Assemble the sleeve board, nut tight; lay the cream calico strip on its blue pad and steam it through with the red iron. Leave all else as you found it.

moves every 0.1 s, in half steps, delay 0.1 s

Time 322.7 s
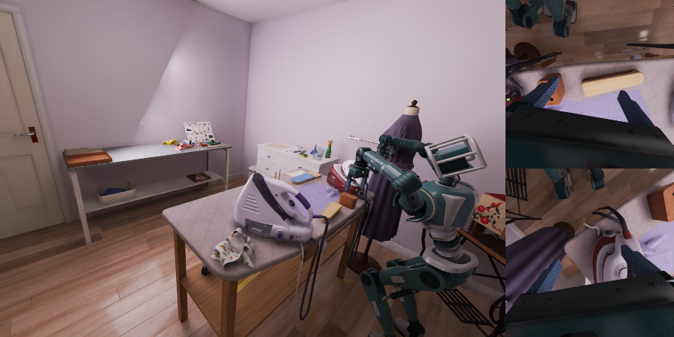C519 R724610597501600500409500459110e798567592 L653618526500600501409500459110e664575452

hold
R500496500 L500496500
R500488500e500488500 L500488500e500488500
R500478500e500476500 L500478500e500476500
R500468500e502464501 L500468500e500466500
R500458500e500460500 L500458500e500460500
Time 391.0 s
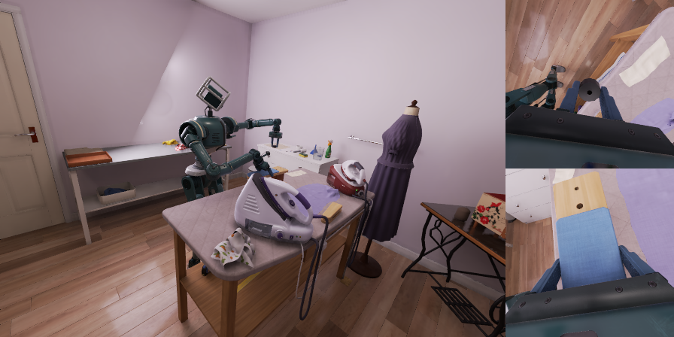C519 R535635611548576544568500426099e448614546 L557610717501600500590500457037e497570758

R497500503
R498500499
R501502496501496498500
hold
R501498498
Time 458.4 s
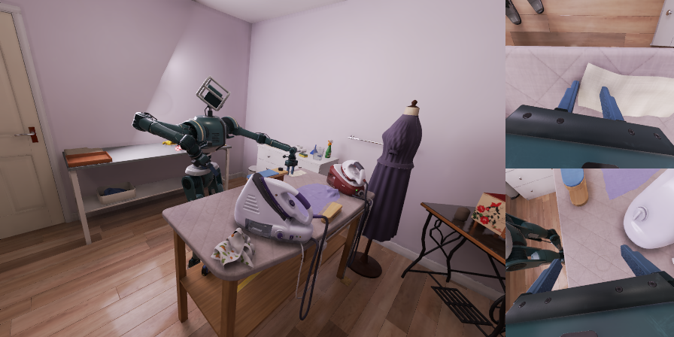C519 R448606525544580542568501426109e358546533 L594664692500600500586500552040e526593716

L500504500
L500508500
L498508499
L498510499
hold
hold
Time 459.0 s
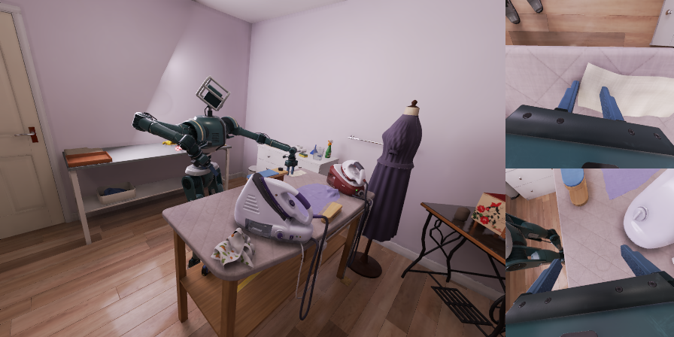C519 R448606525544580542568501426109e358546533 L595664692501600500586500552040e526593715

L500510500500502500500
hold
L500510500500500500500
hold
L497508500
L497508500500500500490
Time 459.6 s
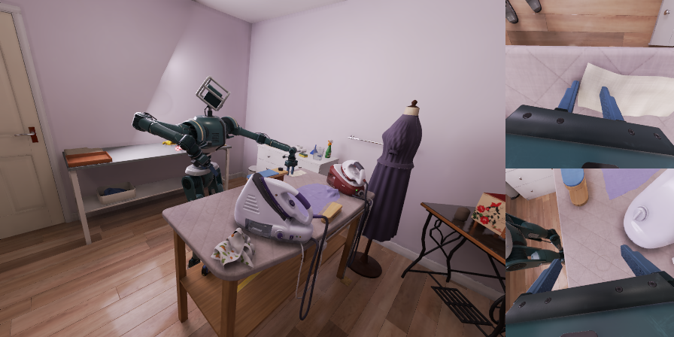C519 R448606525544580542568501426109e358546533 L595664692501600501586498552040e525594716

L499510502500500500460
hold
hold
L496510499500500503500
hold
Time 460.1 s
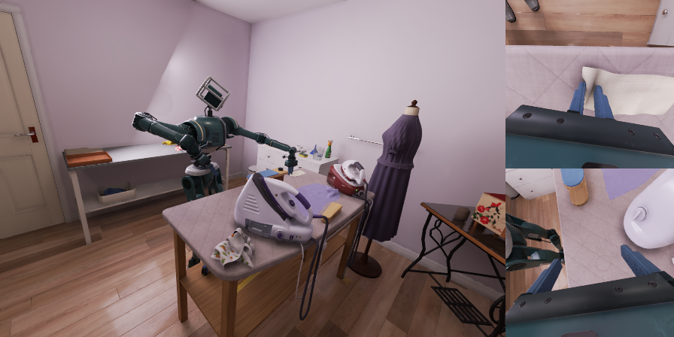C519 R448606525544580542568501426109e358546533 L595664692503600501586497552013e525593717

L496510499
L499510502
hold
hold
L498502499
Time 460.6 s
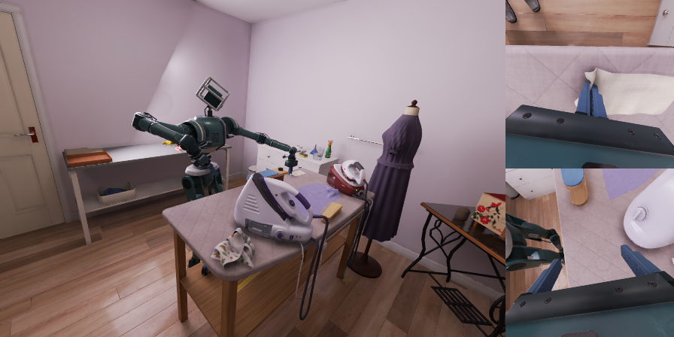C519 R448606525544580542568501426109e358546533 L595664692502600501585498552002e525593716

L500492500
L502470501
R500500500 L504446501501500498500
L509424505
L514410509
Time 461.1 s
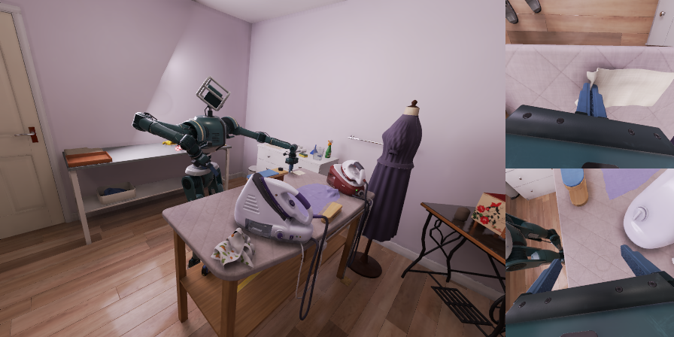C519 R448606525544580542568501426109e358546533 L596656692502600501586497552002e526591718

L517402514
L518396515
L518394515
L517394514
L514396509
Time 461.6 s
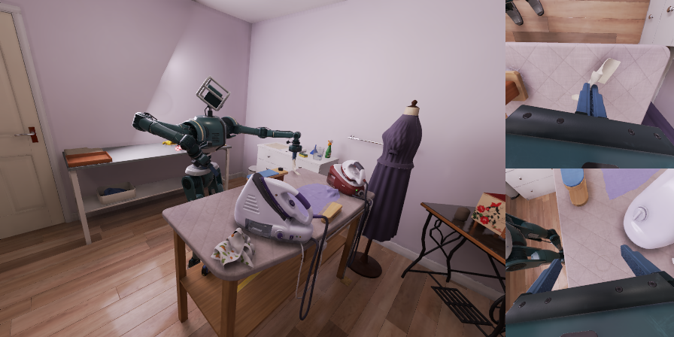C519 R449606525544580542568501426109e358546533 L600628696502600501585498552002e528580718

L509398502503500500500
L496402486
L481408469e501456493
L472410459
L467412455
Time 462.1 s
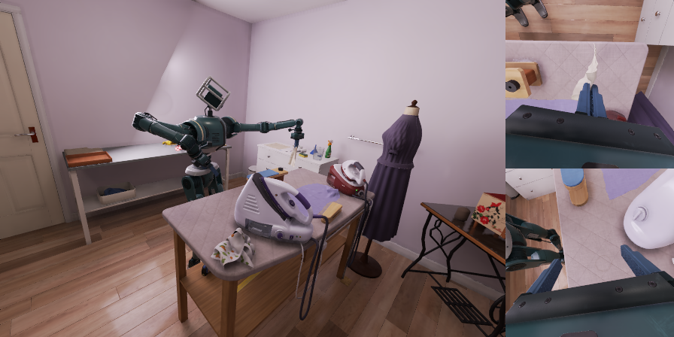C519 R449606525544580542568501426109e358546533 L598599691502600501586498552002e530566713

L465412451500498500500
L465412451
L465416451
L464424447
L457442439500498503500
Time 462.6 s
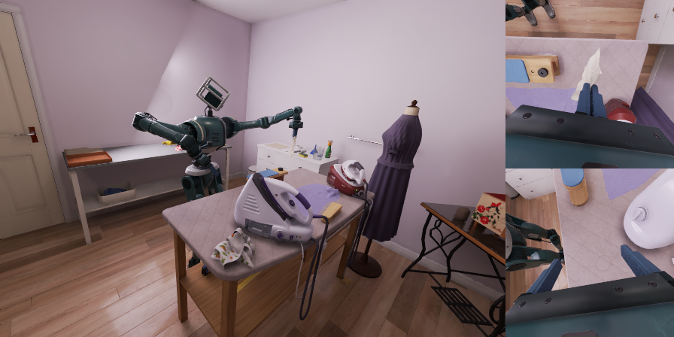C519 R449606525544580542568501426109e358546533 L589576676502600501585498553002e530554708

L451462428
L446484421e492468491
L442498416e490466490
L441502415500498500500e490464484
L441504415e491464477
